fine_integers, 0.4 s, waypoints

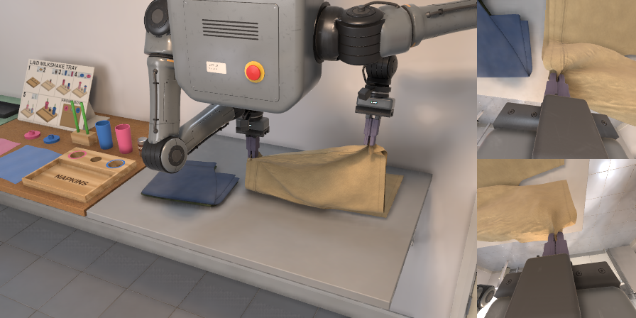R 244 -242 288, -29 0 -96, 0 -100 0, 5. L 246 125 174, -4 -1 -100, 0 -100 1, 4. Base. Camera -996 -504 887, 78 43 -46, 46 -89 -4
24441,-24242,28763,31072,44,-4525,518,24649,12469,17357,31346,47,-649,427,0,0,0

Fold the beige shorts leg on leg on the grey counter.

24479,-24248,30284,31025,43,-4846,675,24653,12485,18853,31417,47,-145,0,-42,1,-1
